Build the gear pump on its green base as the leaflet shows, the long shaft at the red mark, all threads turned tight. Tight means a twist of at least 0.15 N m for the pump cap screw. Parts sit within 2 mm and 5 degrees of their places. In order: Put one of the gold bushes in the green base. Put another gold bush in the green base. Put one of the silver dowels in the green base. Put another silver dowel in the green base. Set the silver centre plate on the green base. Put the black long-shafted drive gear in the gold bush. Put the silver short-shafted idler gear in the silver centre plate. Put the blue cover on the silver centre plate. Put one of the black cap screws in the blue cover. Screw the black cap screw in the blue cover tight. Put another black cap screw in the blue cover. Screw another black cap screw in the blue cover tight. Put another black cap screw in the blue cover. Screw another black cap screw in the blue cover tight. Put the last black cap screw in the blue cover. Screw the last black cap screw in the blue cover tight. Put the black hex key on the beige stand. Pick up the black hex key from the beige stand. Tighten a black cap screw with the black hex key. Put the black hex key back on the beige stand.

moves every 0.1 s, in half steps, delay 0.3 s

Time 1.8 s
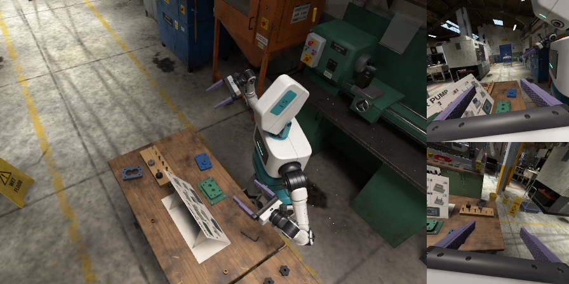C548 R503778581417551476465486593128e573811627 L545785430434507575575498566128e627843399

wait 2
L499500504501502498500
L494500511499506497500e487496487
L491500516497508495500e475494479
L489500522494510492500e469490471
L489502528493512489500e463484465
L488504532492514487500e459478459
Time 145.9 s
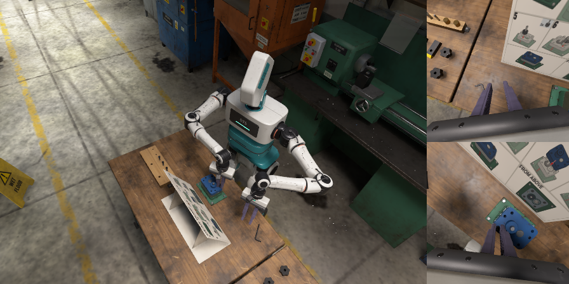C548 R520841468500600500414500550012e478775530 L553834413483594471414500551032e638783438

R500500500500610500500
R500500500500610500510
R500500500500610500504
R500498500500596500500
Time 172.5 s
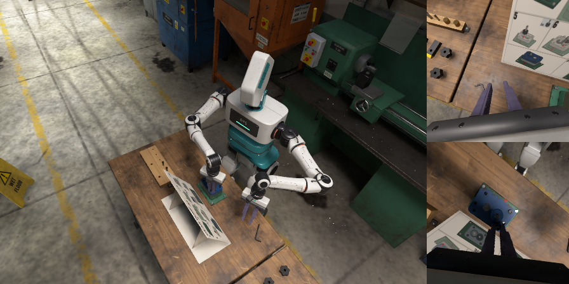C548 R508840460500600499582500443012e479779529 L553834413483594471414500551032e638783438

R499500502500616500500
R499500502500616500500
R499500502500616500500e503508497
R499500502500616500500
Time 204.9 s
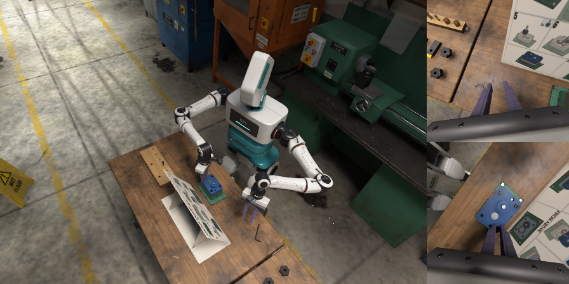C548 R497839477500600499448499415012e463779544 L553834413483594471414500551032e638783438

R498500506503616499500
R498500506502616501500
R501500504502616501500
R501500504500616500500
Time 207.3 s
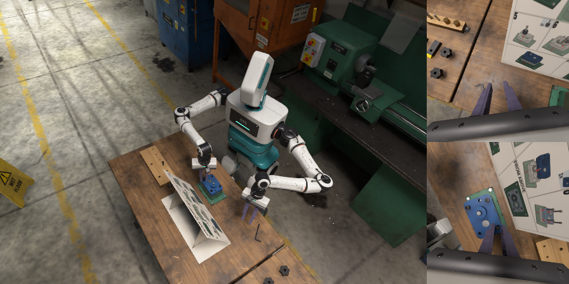C548 R497840478500600500402500481018e463779544 L553834413483594471414500551032e638783438

R500500500500384500500
R500500500500384500500
R500500500500384500500
R500500500500384500500
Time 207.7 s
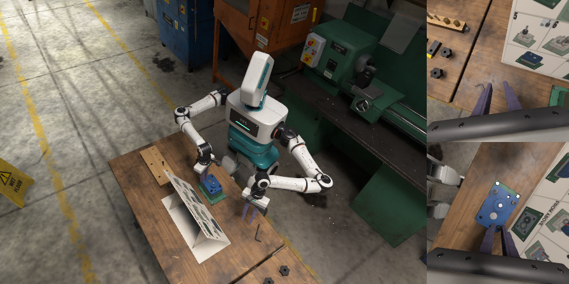C548 R497840478500600500454500411018e463779544 L553834413483594471414500551032e638783438

R500500500500384500500
R500500500500384500500
R500500500499384502500
R500500500499384502490
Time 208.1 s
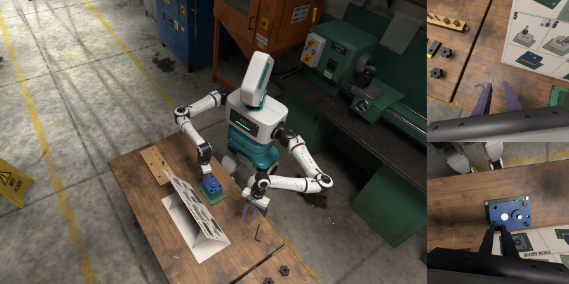C548 R497840477500600500541500409018e463779544 L553834413483594471414500551032e638783438

R500500500502384501500
R500500500502392501500
R500500500499434502500
R500500500500478500500
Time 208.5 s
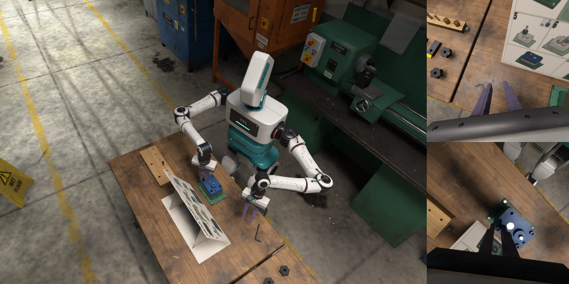C548 R497840478500600500597500475018e463779545 L553834413483594471414500551032e638783438

hold
hold
hold
hold
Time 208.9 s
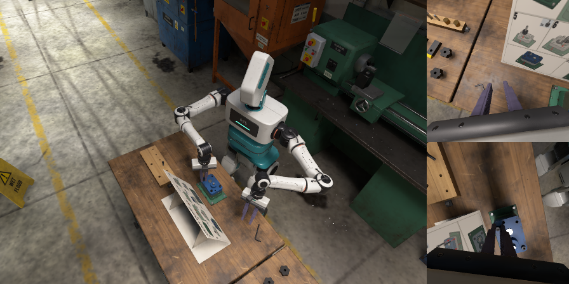C548 R497840477500600500599500516012e463779544 L553834413483594471414500551032e638783438

R500500500500550500500
R500500500500600500500
R500500500500614500500
R500500500500616500500
R498500499500616500500
R498500499500616500500
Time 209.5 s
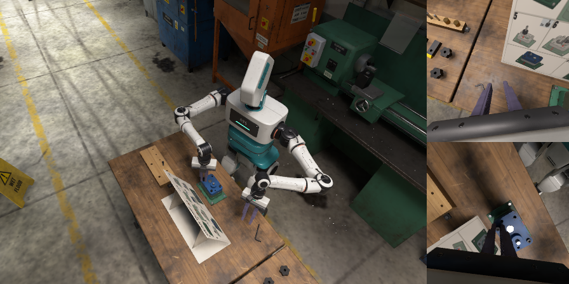C548 R497840477500600500598500478012e463779544 L553834413483594471414500551032e638783438

R497500501500616500500
R497500501500616500500
R497500501500616500500
R497500503500616500500
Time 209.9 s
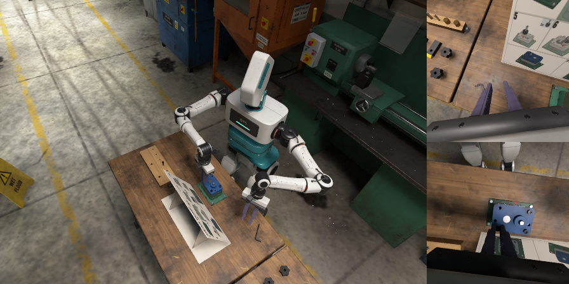C548 R497840477500600500544500410012e463779544 L553834413483594471414500551032e638783438

R497500503500616500500
R497500503502616501500
R499500504502618501500
R499500504502618501500
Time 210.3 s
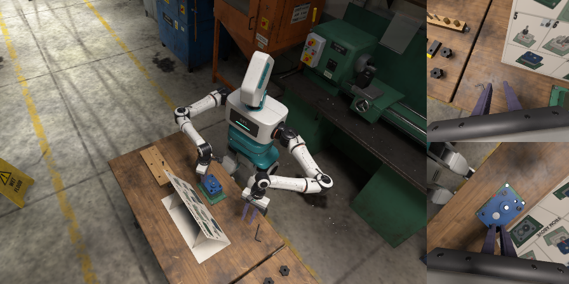C548 R497840477500600499457500410012e463779544 L553834413483594471414500551032e638783438

R499500504500616500500
R499500504500616500500
R501500504503616499500
R501500504503616499500
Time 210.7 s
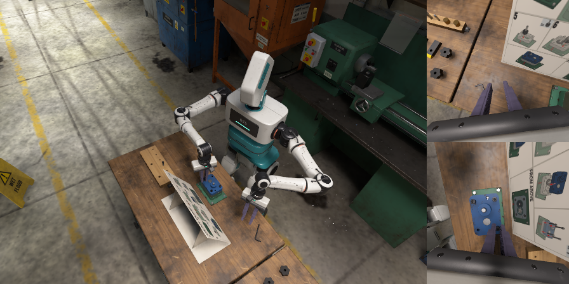C548 R497840477500600499403500478012e463779544 L553834413483594471414500551032e638783438

R501500504500616500500
R501500504500614500500
R501500504503614499500
R501500503503616499510
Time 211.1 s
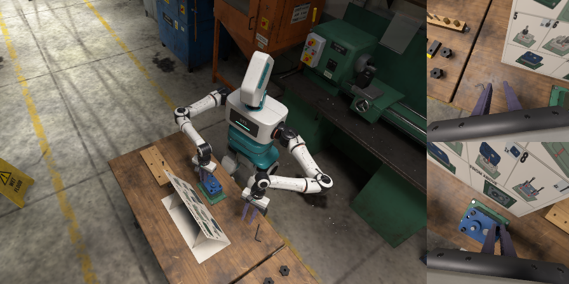C548 R497840477500600499422500562012e463779544 L553834413483594471414500551032e638783438

R501500503501616498507
R501502503500600500500
R501502503500518500500
R501502503502428501500
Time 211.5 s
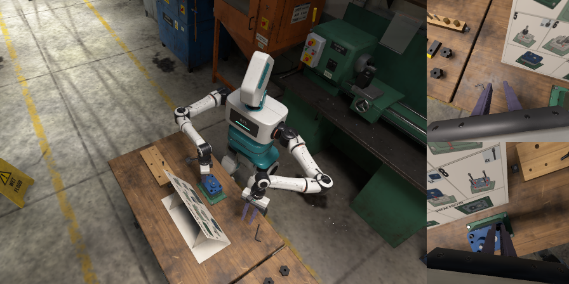C548 R497840477500600500499500600011e463779544 L553834413483594471414500551032e638783438

R500500500502390501500
R501500498500384500500
R500500500500384500500
R500500500500384500500
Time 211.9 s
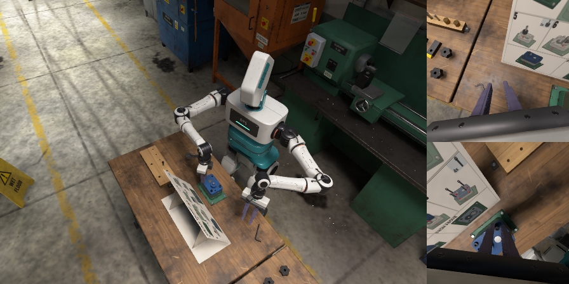C548 R497840478500600500514500599019e463779544 L553834413483594471414500551032e638783438

R500500500500384500500
R500500500500384500500
R500500500500384500500
R500500500500384500500
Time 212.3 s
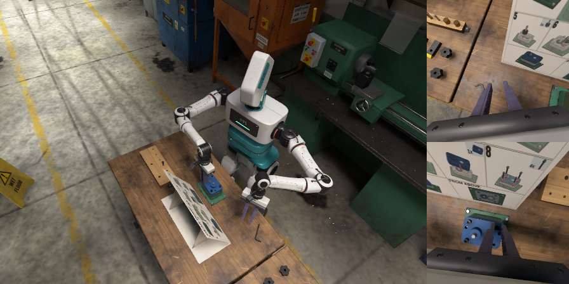C548 R497840478500600500431500573019e463779544 L553834413483594471414500551032e638783438

R500500500500384500500
R500500500500384500500
R500500500500384500500
R500500500500384500500
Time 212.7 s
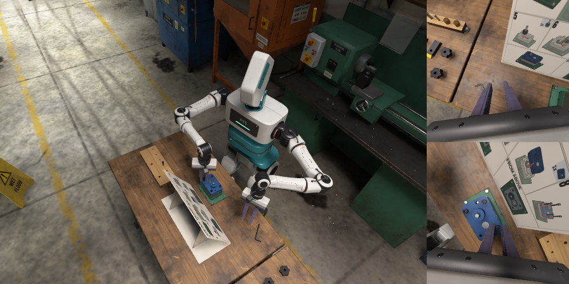C548 R497840477500600500400500492019e463779544 L553834413483594471414500551032e638783438

R500500500500384500500
R500500500500384500500
R500500500500384500500
R500500500500384500500
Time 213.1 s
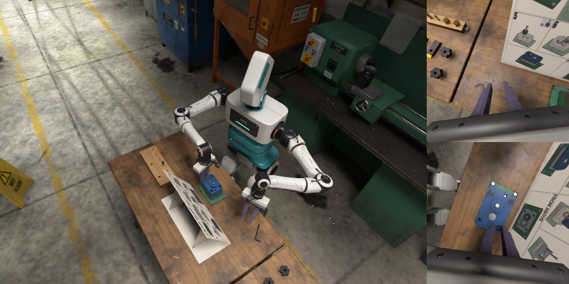C548 R497840478500600500444500417019e463779544 L553834413483594471414500551032e638783438

R500500500500384500500
R500500500500384500500
R500500500499384502500
R500500500499384502489
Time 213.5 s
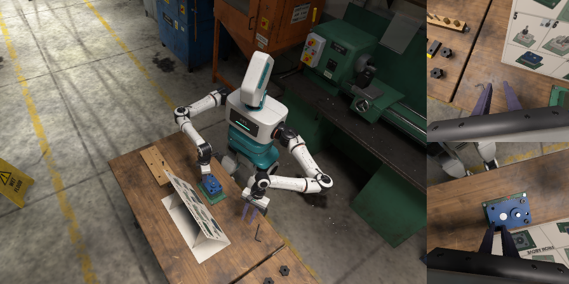C548 R497840478500600500530500405019e463779544 L553834413483594471414500551032e638783438

R500500500502384501500
R498500499502392501500
R500500500500434500500
R500500500500478500500
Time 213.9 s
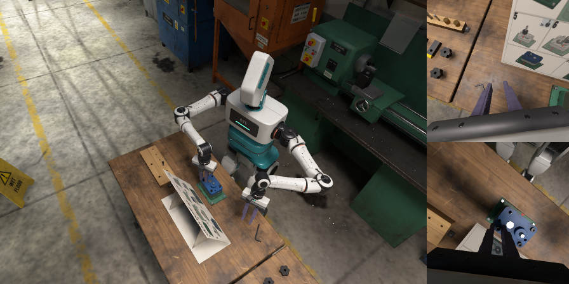C548 R497840478500600499593500464019e463779545 L553834413483594471414500551032e638783438

hold
hold
hold
hold
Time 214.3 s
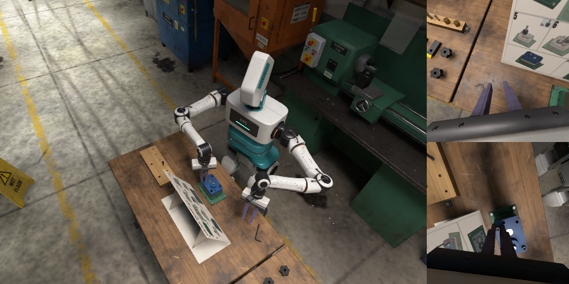C548 R497840477500600500599500516012e463779544 L553834413483594471414500551032e638783438

R500500500500550500500
R500500500500600500500
R500500500500614500500
R500500500500616500500
R500500500500616500500
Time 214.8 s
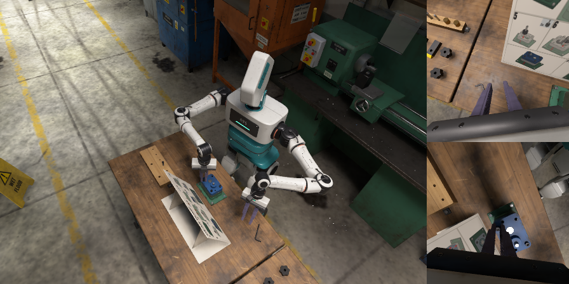C548 R497840477500600500599500489012e463779544 L553834413483594471414500551032e638783438

R497500501500616500500
R497500501500616500500
R497500501500616500500
R497500501500616500500
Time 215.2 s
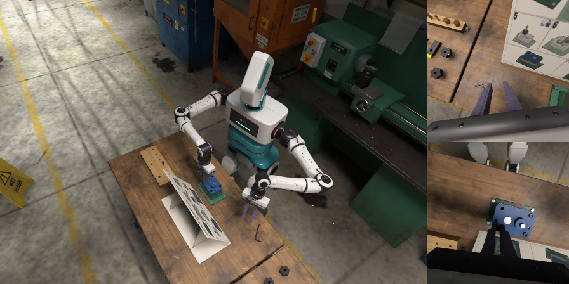C548 R497840477500600500554500416012e463779544 L553834413483594471414500551032e638783438

R497500503500616500500
R497500503500616500500
R499500504502616501500
R499500504502616501500
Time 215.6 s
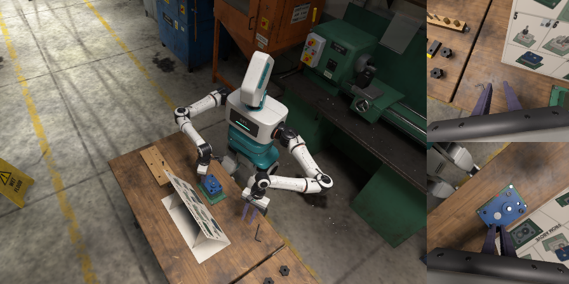C548 R497840477500600500468500405012e463779544 L553834413483594471414500551032e638783438

R499500504502616501500
R499500504500616500500
R501500504500616500500
R501500504501616498500
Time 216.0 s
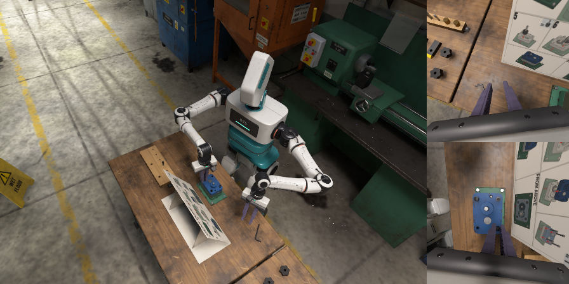C548 R497840477500600499406500466012e463779544 L553834413483594471414500551032e638783438

R501500504503616499500
R501500504503616499500
R501500504501616498500
R501500504501616498500
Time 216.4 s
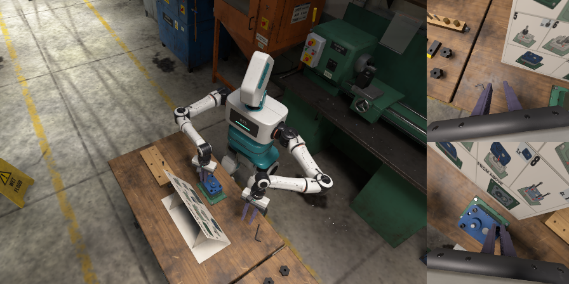C548 R497840477500600499415500553012e463779544 L553834413483594471414500551032e638783438

R501500503503616499510
R501500503502616501507
R501500503500600500500
R501500503500516500500
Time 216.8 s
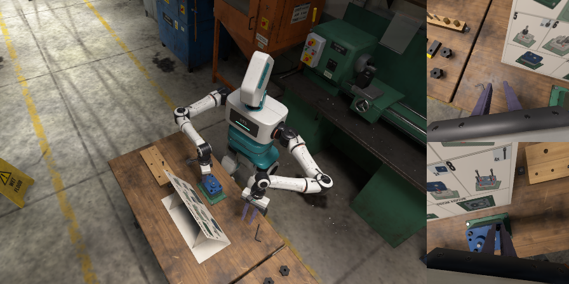C548 R497840477500600499488501599012e463779545 L553834413483594471414500551032e638783438

R501500503502428501500
R500498500502390501500
R501500498500384500500
R500500500500384500500
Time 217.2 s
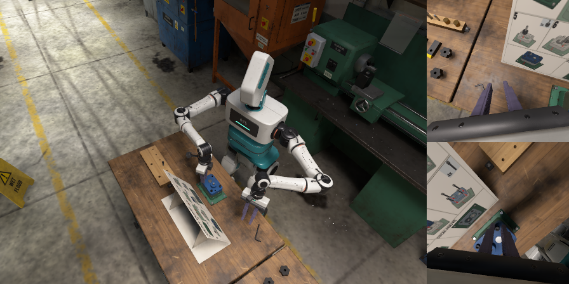C548 R497840478500600500524501597019e463779544 L553834413483594471414500551032e638783438

R500500500500384500500
R500500500500384500500
R500500500500384500500
R500500500500384500500
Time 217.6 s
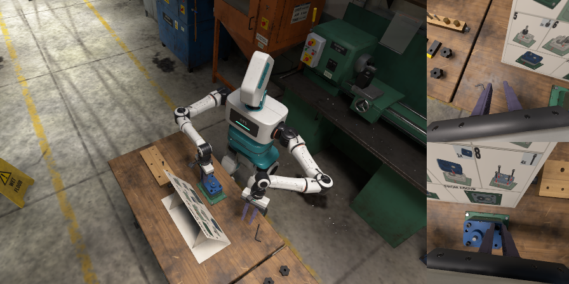C548 R497840477500600500440500580019e463779544 L553834413483594471414500551032e638783438

R500500500500384500500
R500500500500384500500
R500500500500384500500
R500500500500384500500
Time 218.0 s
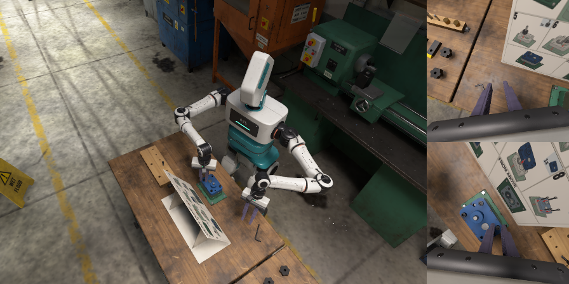C548 R497840477500600500400500503019e463779544 L553834413483594471414500551032e638783438

R500500500500384500500
R500500500500384500500
R500500500500384500500
R500500500500384500500
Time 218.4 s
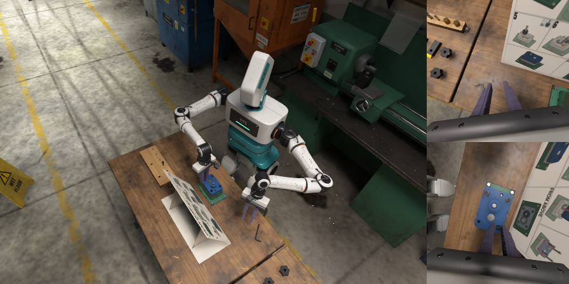C548 R497840477500600500436500424019e463779544 L553834413483594471414500551032e638783438

R500500500500384500500
R500500500500384500500
R500500500499384502500
R500500500499384502500
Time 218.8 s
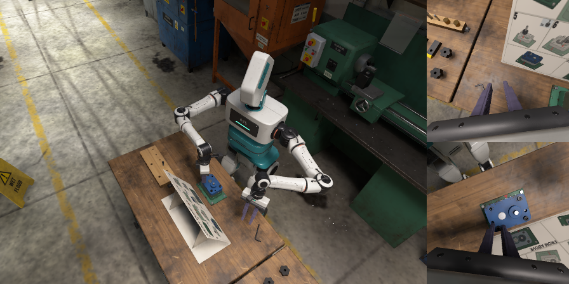C548 R497840477500600500520500402019e463779544 L553834413483594471414500551032e638783438

R500500500502384501489
R500500500502384501500
R500500500500392500500
R500500500500434500500
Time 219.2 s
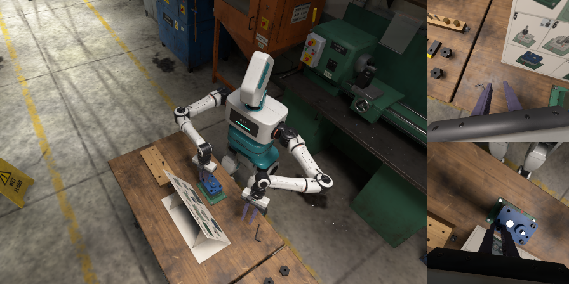C548 R497840477500600500589500454019e463779545 L553834413483594471414500551032e638783438

hold
hold
R500500500500500500500
hold
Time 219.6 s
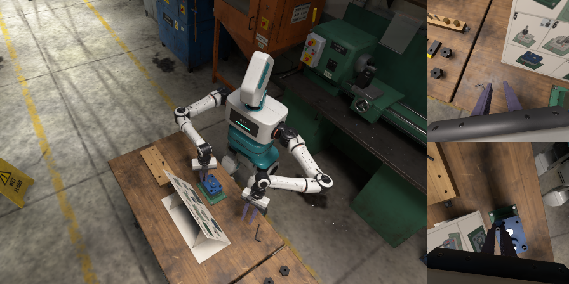C548 R497840477500600500599500515012e463779544 L553834413483594471414500551032e638783438

hold
R500500500500550500500
R500500500500600500500
R500500500500614500500
R500500500500616500500
R500500500500616500500
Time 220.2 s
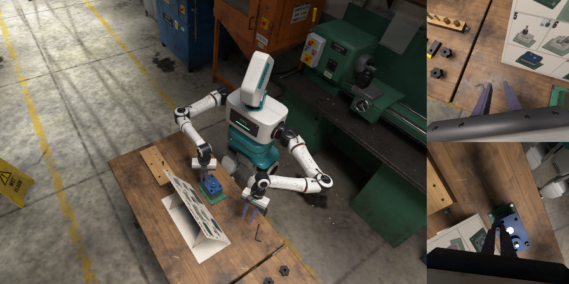C548 R497840477500600500599500488012e463779544 L553834413483594471414500551032e638783438

R498500499500616500500
R497500501500616500500
R497500501500616500500
R497500501500616500500
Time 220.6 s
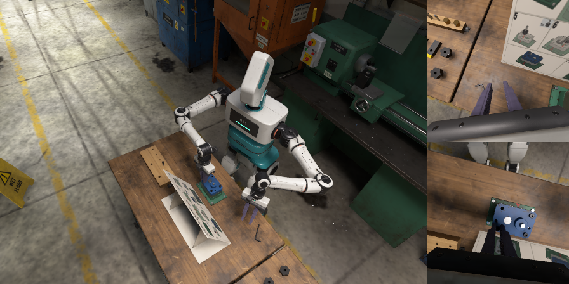C548 R497840477500600500554500416012e463779544 L553834413483594471414500551032e638783438

R497500503500616500500
R497500503500616500500
R497500503502616501500
R499500504502616501500
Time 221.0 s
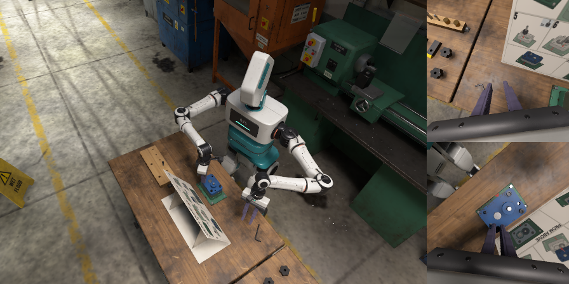C548 R497840477500600500467500405012e463779544 L553834413483594471414500551032e638783438

R499500504502616501500
R499500504500616500500
R498500506500616500500
R501500504501616498500
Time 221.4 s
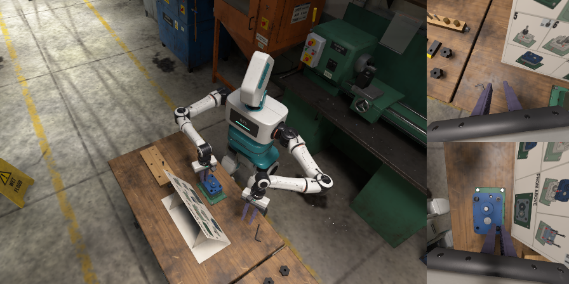C548 R497840477500600499406500466012e463779544 L553834413483594471414500551032e638783438

R501500504503616499500
R501500504503616499500
R501500504502616501500
R501500504502616501500
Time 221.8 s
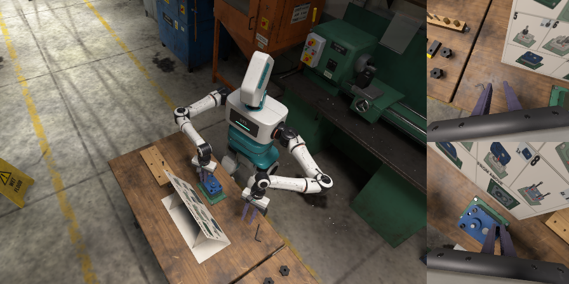C548 R497840477500600499415501553012e463779545 L553834413483594471414500551032e638783438

R503500503501616498500
R503500503501616498500
R503500503501608498500
R501500503500566500500
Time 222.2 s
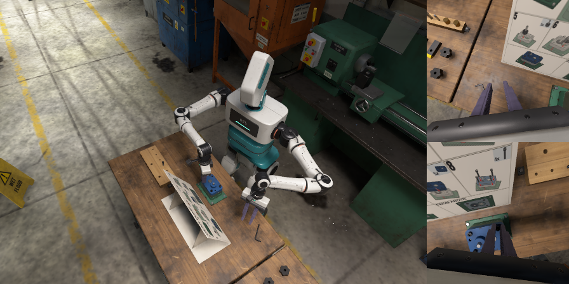C548 R497840477500600499488500599012e463779544 L553834413483594471414500551032e638783438

hold
R501500503503504499500
hold
hold
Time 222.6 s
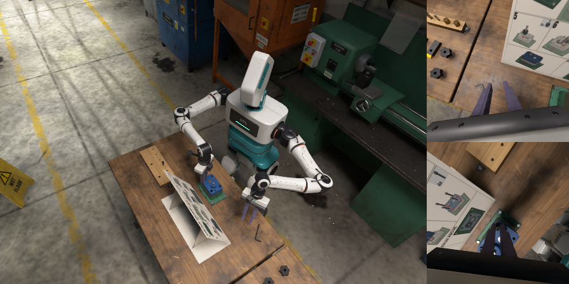C548 R497840477499600499549501587012e463779544 L553834413483594471414500551032e638783438

R501500503500498500510
R501500503500498500508
hold
hold
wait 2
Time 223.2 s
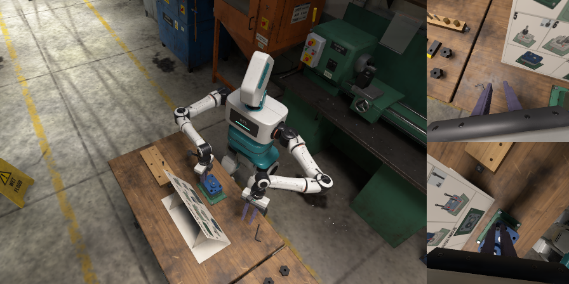C548 R497840477500600499550501587012e463779544 L553834413483594471414500551032e638783438

hold
hold
R497474501500498500500
R487450506500490500500
R457458522500460500500
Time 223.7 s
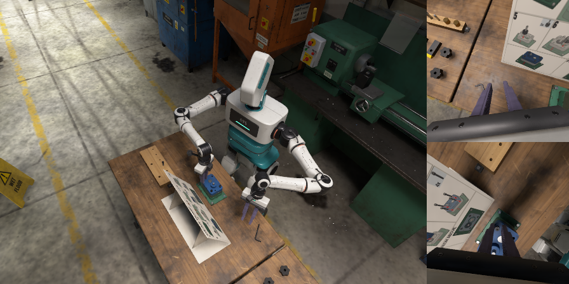C548 R497840478500600500549500587020e463780544 L553834413483594471414500551032e638783438

R426478541500430500510
R408492550500414500500
R401500552500408500500
R400504554502404501500
